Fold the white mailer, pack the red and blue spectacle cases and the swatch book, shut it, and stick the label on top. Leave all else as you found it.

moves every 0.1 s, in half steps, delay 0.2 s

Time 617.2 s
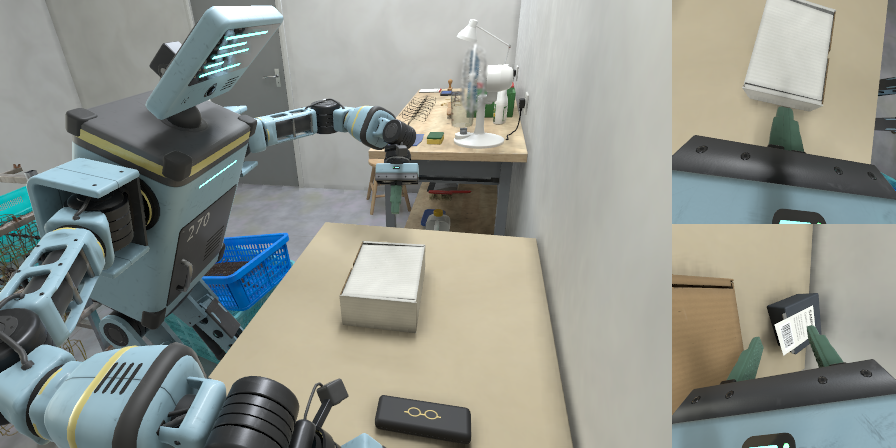C526 R513616307564577497577436498063e406573337 L531615501487579440403502524000e487566591

L498500500
hold
R500500500498500500500
hold
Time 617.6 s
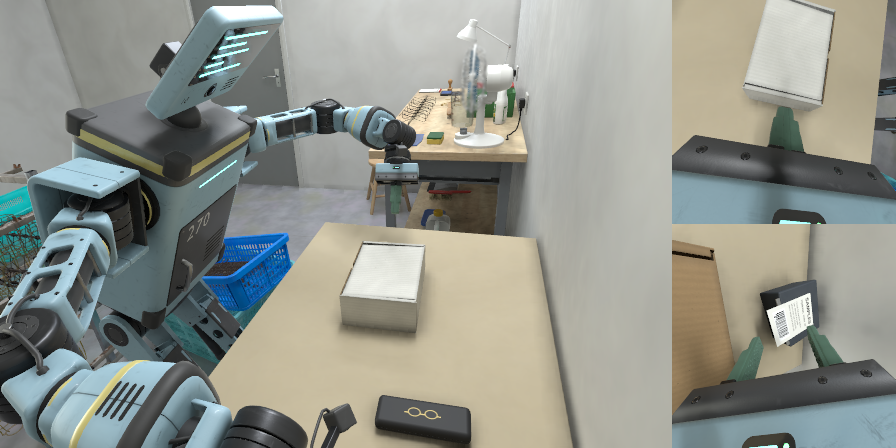C526 R514617304564576496576436499063e408573337 L531615501487579440403502524000e487566591

R506510501500502500500
R518526501500502502500
R528538499500502502496
R532540498500502502500
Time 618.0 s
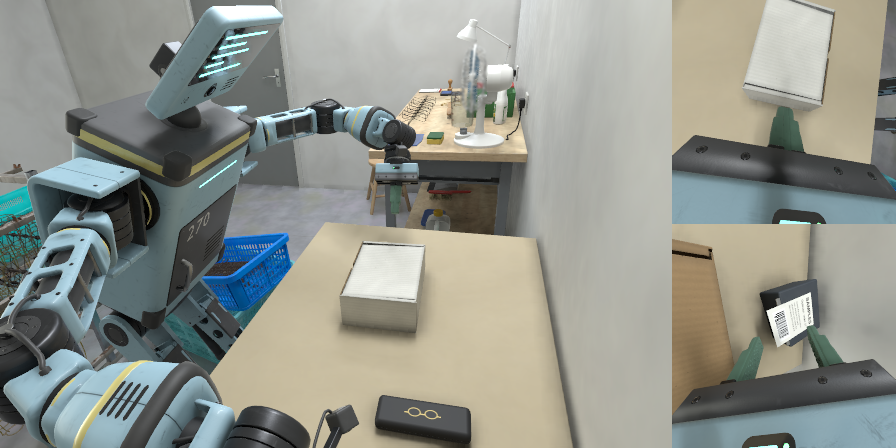C526 R516619304564577495577436498063e410574338 L531615501487579440403502524000e487566591

R528534499498502502500
R522528500
R518524499
R518522499
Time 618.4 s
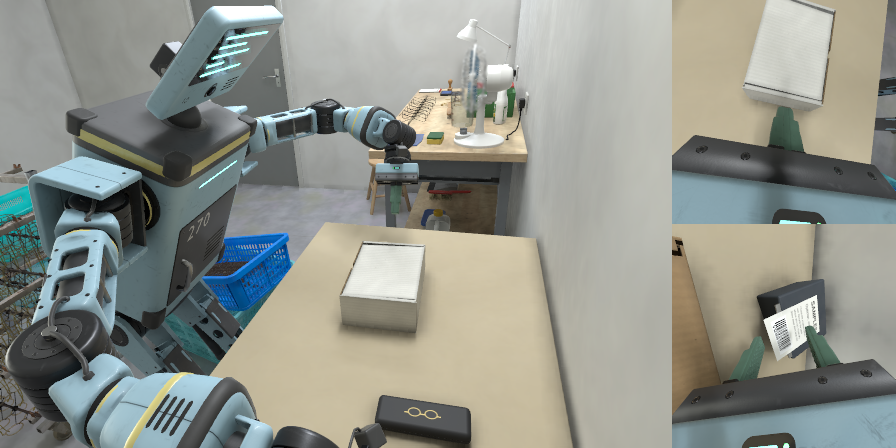C526 R522627304563578494578437498059e418578341 L531615501487579440403502524000e487566591

R514516499
R506508501
hold
hold
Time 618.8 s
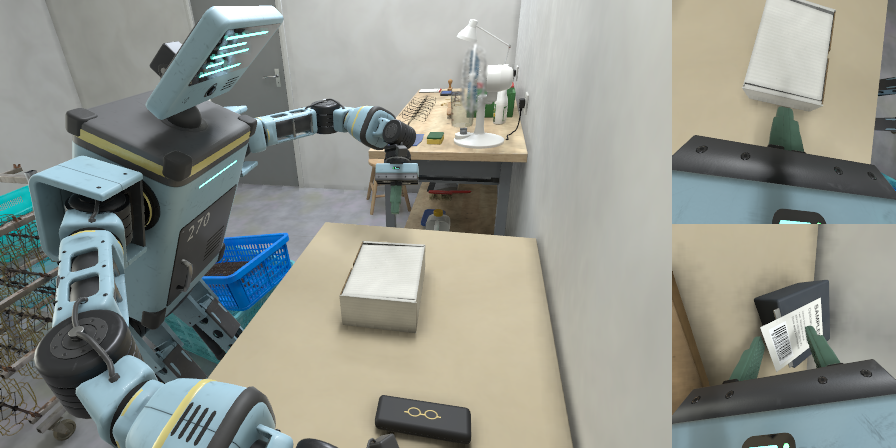C526 R525630303563578494578437498059e422579343 L531615501487579440403502524000e487566591

hold
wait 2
R500498500
hold
hold
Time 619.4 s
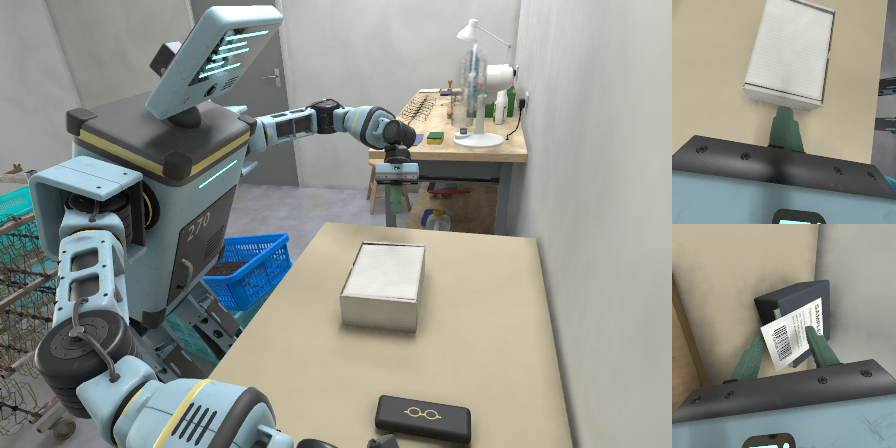C526 R525630304563578494578437498059e422579343 L531615501487579440403502524000e487566591

hold
R498498500500500500492
R496494501500500500483
R496494501
R496494501500500500490
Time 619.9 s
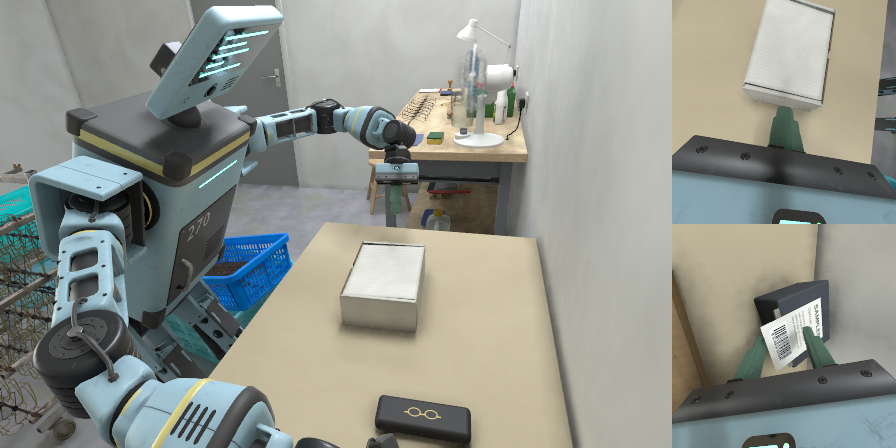C526 R524629304563578494578437498042e422579342 L531615501487579440403502524000e487566591

R494496499e493490495
R498494498500500500489
R496496499
R498498500500500500490
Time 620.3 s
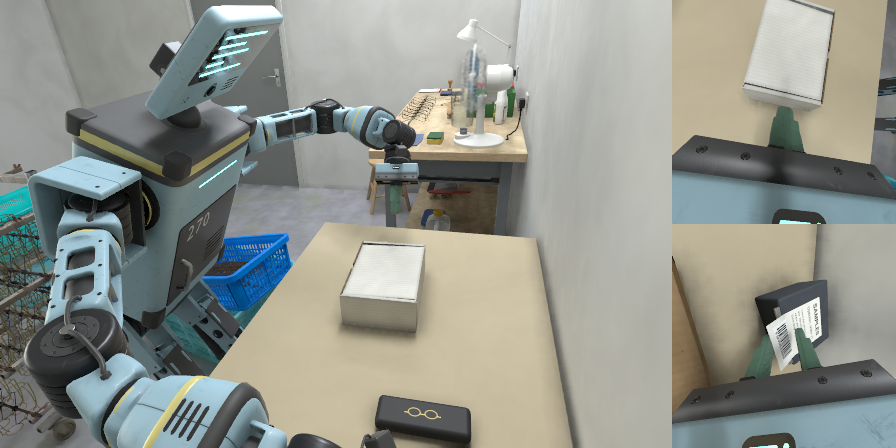C526 R523628304563578494578437497021e420577341 L531615501487579440403502524000e487566591

hold
R496500499500500500490
R496500499
R490506500500500502500
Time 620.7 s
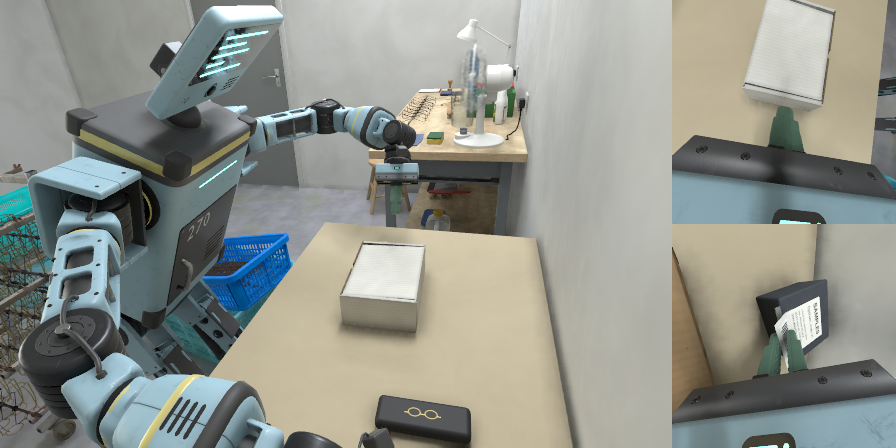C526 R523627304563577494577436497003e419577341 L531615501487579440403502524000e487566591

hold
hold
hold
hold
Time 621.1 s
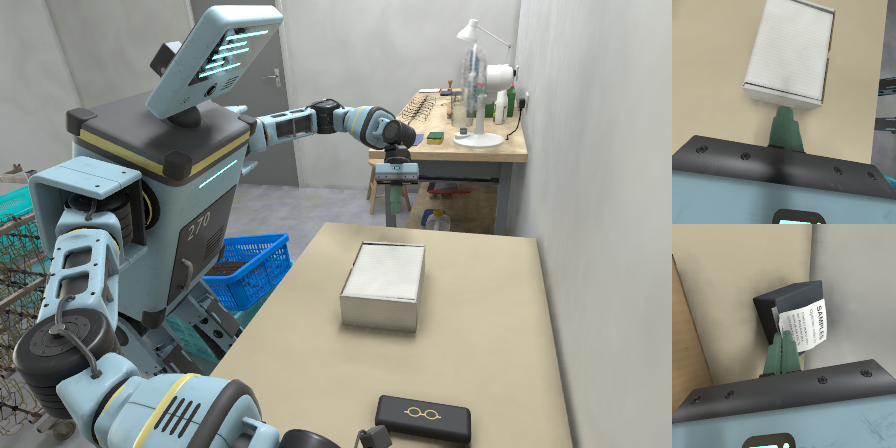C526 R523626304565576494576435497000e418577341 L531615501487579440403502524000e487566591

R494494499500500502500
R496476499500500498500
R502458498498500490500
R502456500499500484500
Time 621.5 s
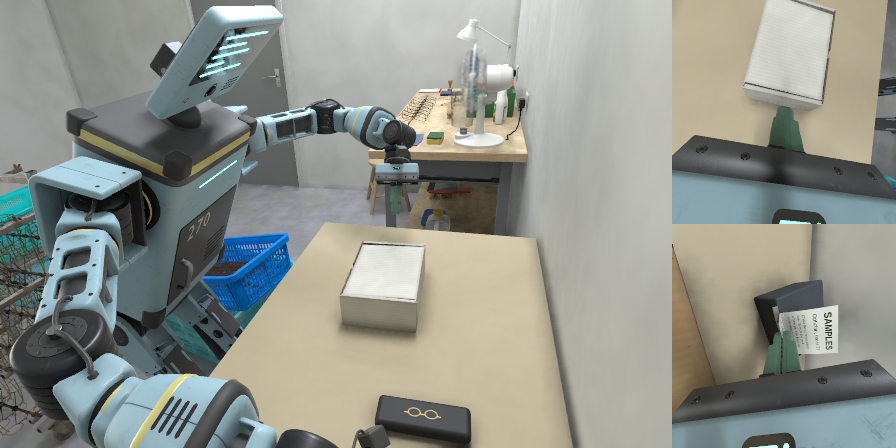C526 R522624304565575494575434497000e417576340 L531615501487579440403502524000e487566591

R500458502500498478500
R496458501501498471500
R494458501500500467500
R494458501498500466500
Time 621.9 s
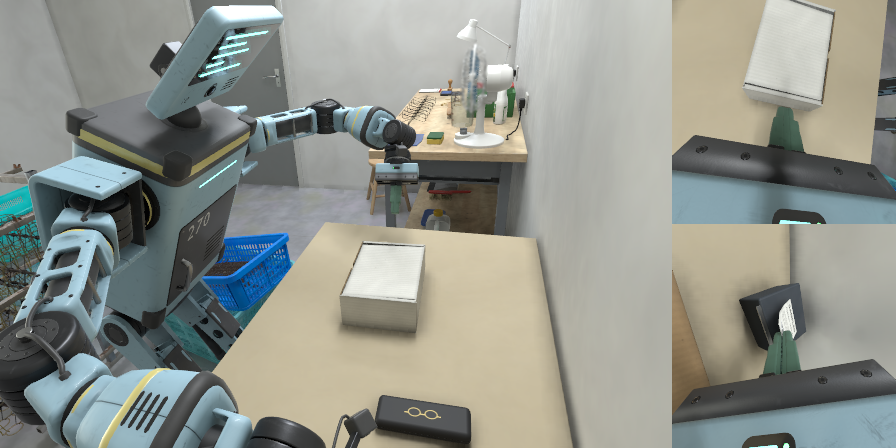C526 R522615304577564494564423498000e409576338 L531615501487579440403502524000e487566591

R494456501498500466500
R494460499500500469500
R496476499501500482500
R500492500
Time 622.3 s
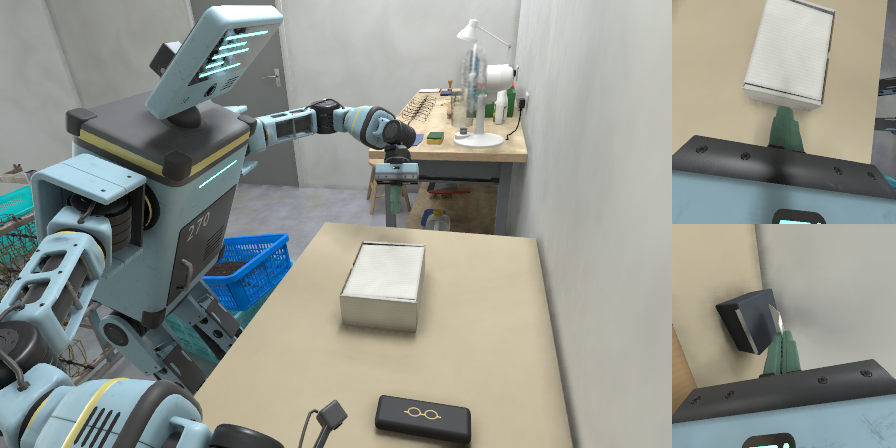C526 R520605304590543493543410498000e399577336 L531615501487579440403502524000e487566591

hold
hold
R496500531
R490500563500502498500
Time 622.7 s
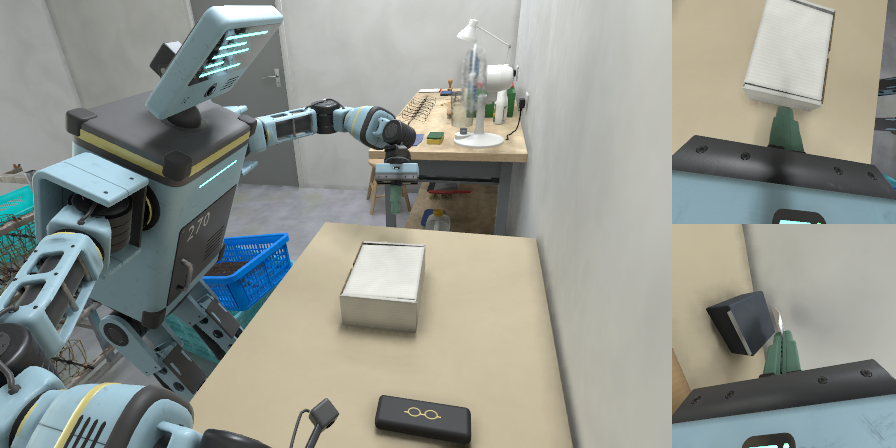C526 R521604304591541493541409498000e399577336 L531615501487579440403502524000e487566591

R486500576500504498500
R488500574e475482497
R491500569500502500500e477486498
R489500571500502500500e482500499
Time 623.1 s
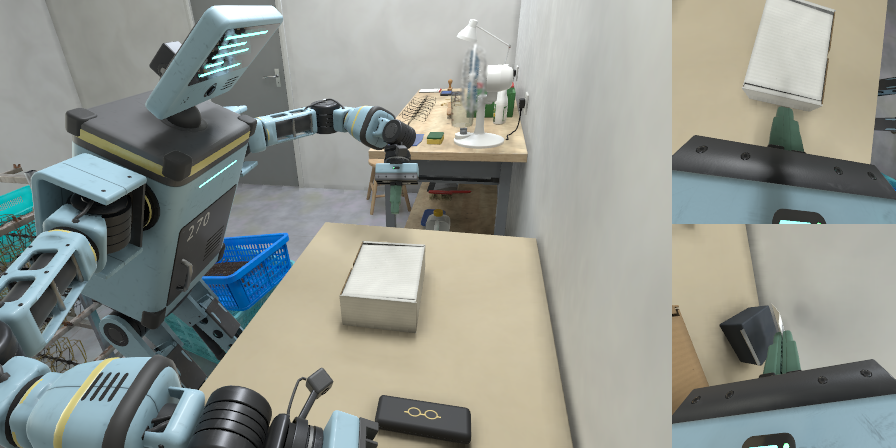C526 R518604318591540491540408498000e392573335 L531615501487579440403502524000e487566591

R488502584500504498500e484512501
R486500596
R485496601502504498500
R483496603502504498500
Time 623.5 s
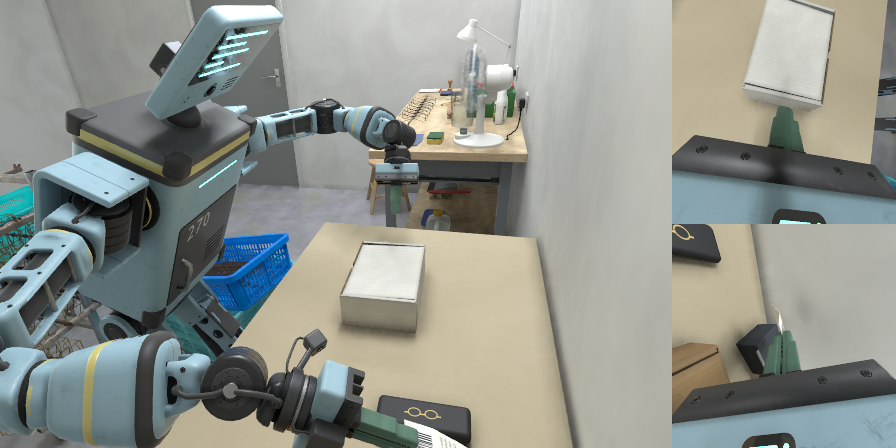C526 R515605337591539490539408498000e389574335 L531614501487579440403502524000e487566591

R484498605500504498500
R485500605500504498500
R486500607500504498500
R487500604500504498500
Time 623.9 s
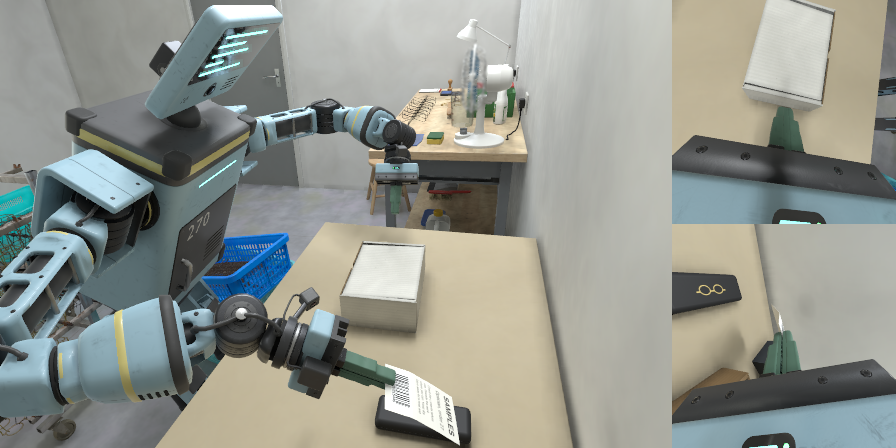C526 R511604359591538487538408496000e391578336 L531615501487579440403502524000e487566591

R489500604500504498500e557532511
R490502608500504500500e570536517
R492502607500504500500e580546525
R494502607500504498500e588554536
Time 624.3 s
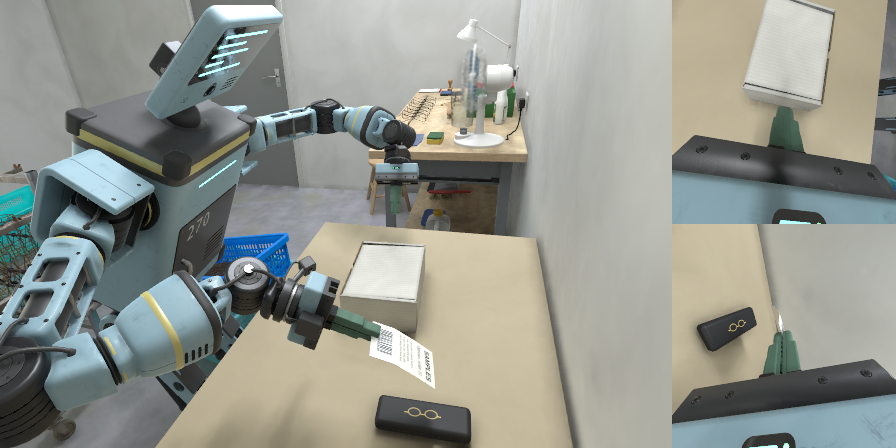C526 R509604382591537484537407495000e402585338 L531615501487579440403502524000e487566591

R496504607500504498500e595554547
R498504606500504498500e599552560
R502504607500504500500e599550573
R504506607500504500500e598548585
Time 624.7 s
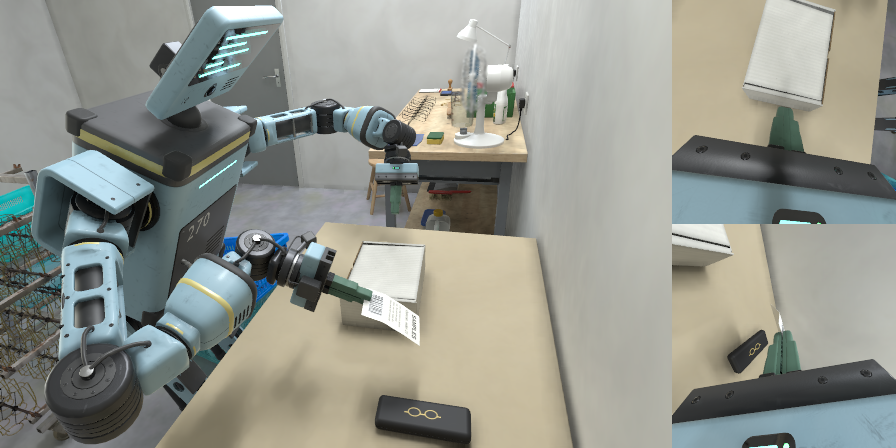C526 R508605405591536481536407494000e423597348 L531615501487579440403502524000e487566591

R506506605500504498500e591540592
R506508607500504498500e584534598
R509506608500504498500e577526605
R510508606500504498500
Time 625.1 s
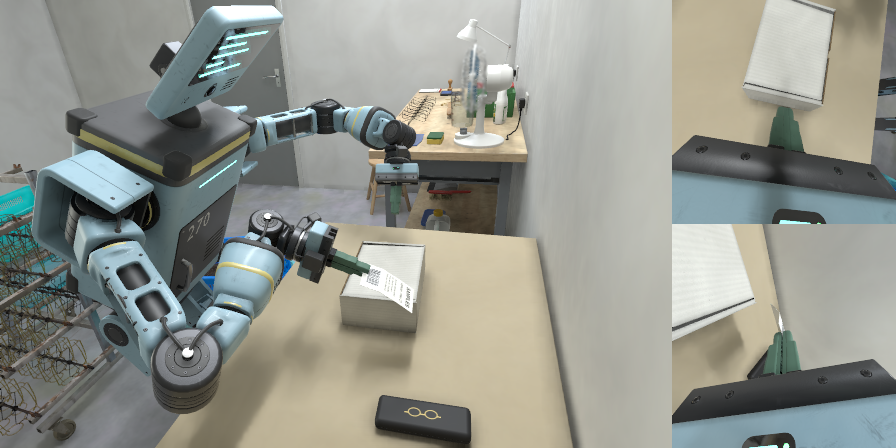C526 R509606429591535478535406493000e443606368 L531615501487579440403502524000e487566591

R510508606500504498500
R510508606
R510508606500504500500e539504609
R511506600e532498602
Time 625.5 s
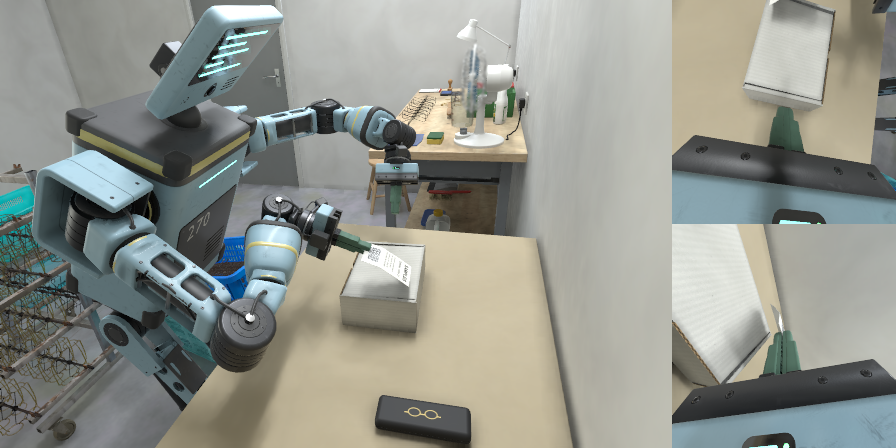C526 R511608452591534475533406492000e455610391 L531615501487579440403502524000e487566591

R506502564500502498500
hold
hold
hold
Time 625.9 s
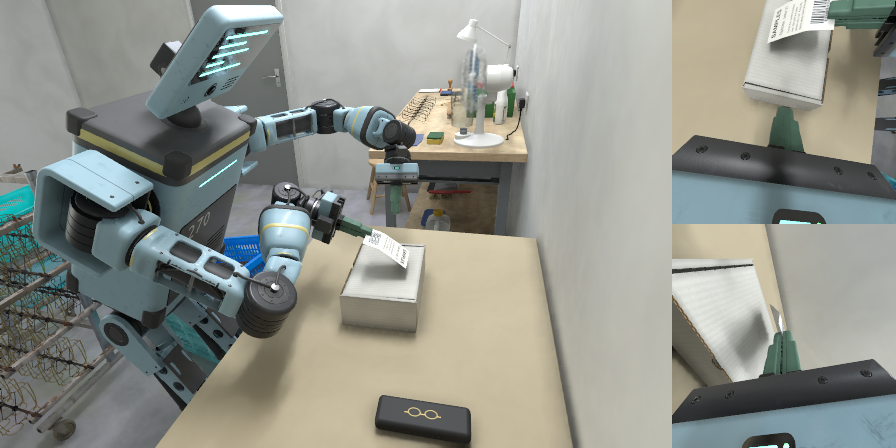C526 R512609466590534473533406492000e459610406 L531615501487579440403502524000e487566591

hold
hold
R500532500 L490508457
R500560500 L477516415e530498456
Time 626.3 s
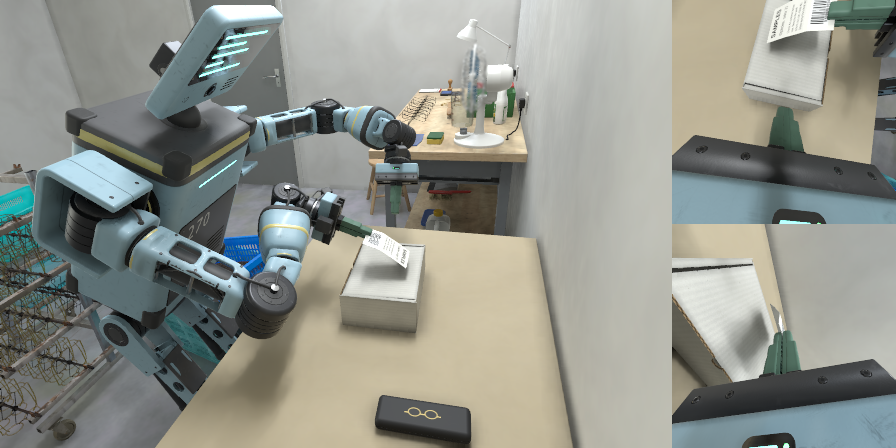C526 R512609466590534474533406492000e459610405 L531615501487579440403502524000e487566591

R498564498 L471520393e538496442
R494550499 L476516395e537496436
R491538504 L475522401e534502434
R491528504 L475524403
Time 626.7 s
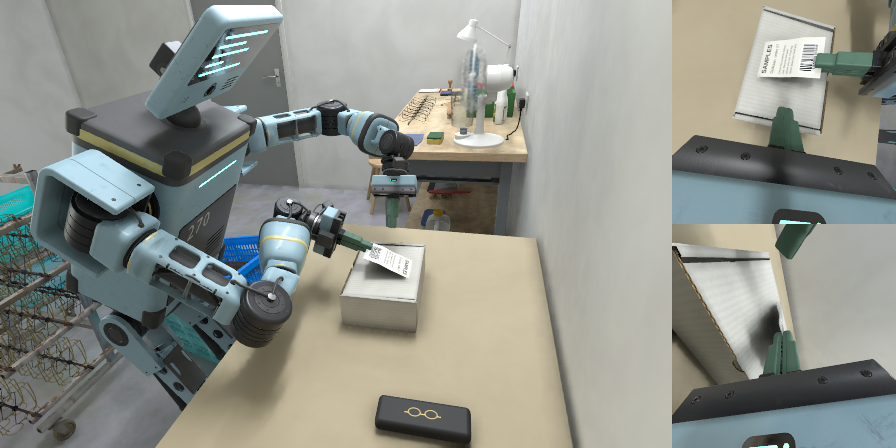C526 R512621466590534473533406492000e455615404 L526619480486579440403502524000e494566579

R492526502 L476542407
R496516501 L480548418
R498510500 L487550452
L495536485e503510485
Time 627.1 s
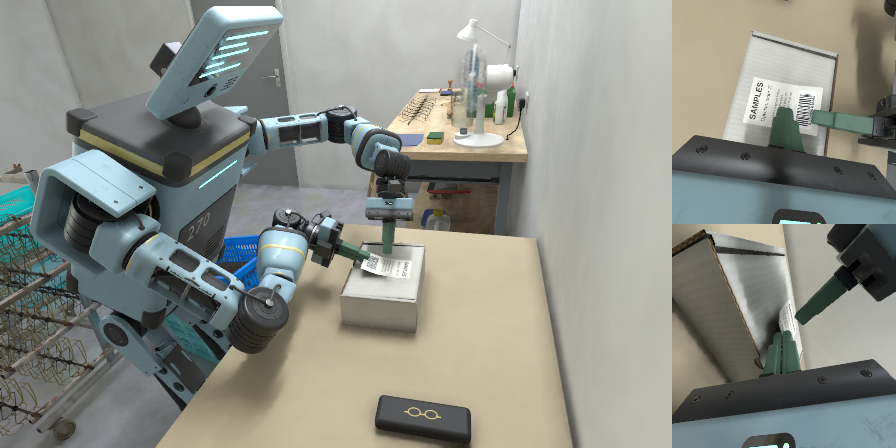C526 R510626466590534473533406492000e454618405 L521627460486579440403502524000e500569564

L500520502
L501518504
hold
hold
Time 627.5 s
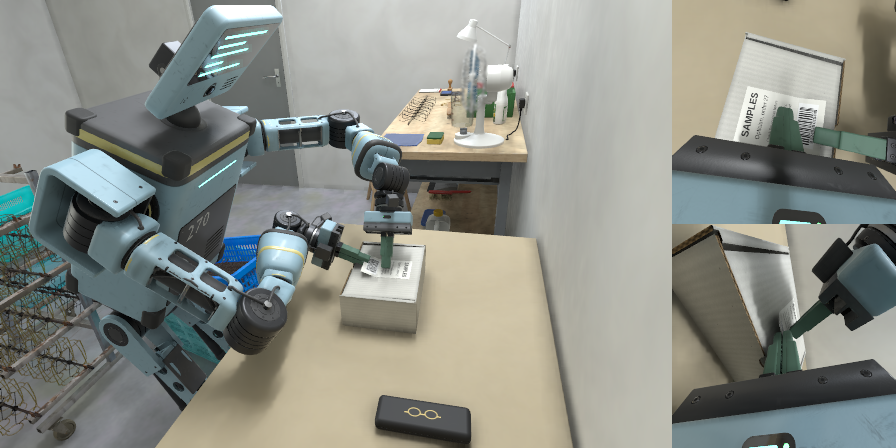C526 R510627466590534473533406491000e453618404 L520629458487578439403502524000e500570562

R502500500500500500500
hold
hold
hold
R502502500500500500500
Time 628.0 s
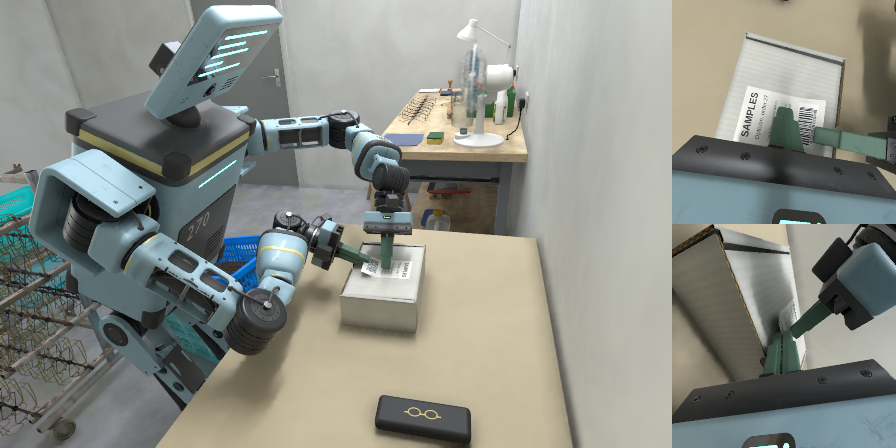C526 R510627466590535473534406491000e453618404 L520629458487578439403502524000e500570562

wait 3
R502500500500500500512 L500512502
R500500500 L500508502
R490498502500496502500
R476492503502492502500 L500506502502500500500
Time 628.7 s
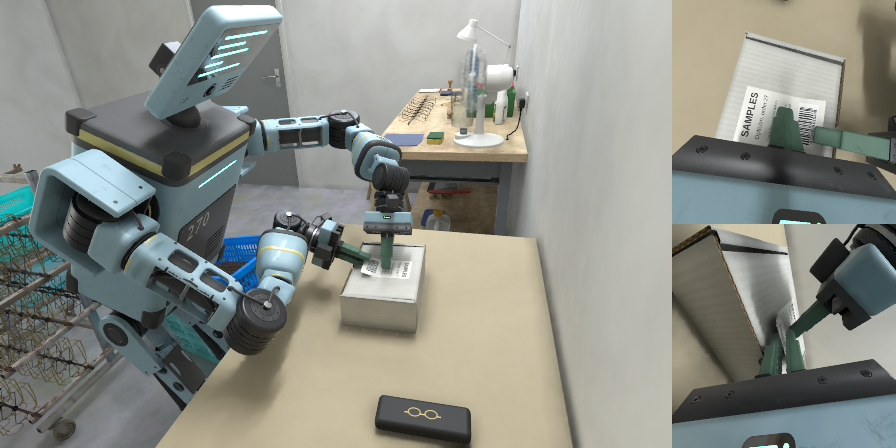C526 R511626466590534473532406491011e453618404 L520629458487578439403502524000e500570562

R456488502502486502500
R451488497501482504500
R469494496501488504500
hold
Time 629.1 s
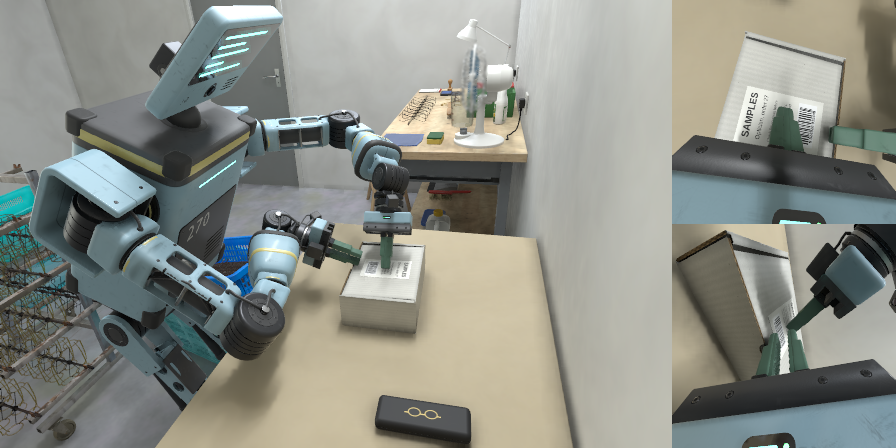C526 R503624466592535483535406493012e452618399 L520629458487578439403502524000e500570562

hold
R502500500500500500500
R499498494500498502500 L502504502
R488486470503498514500 L502492502
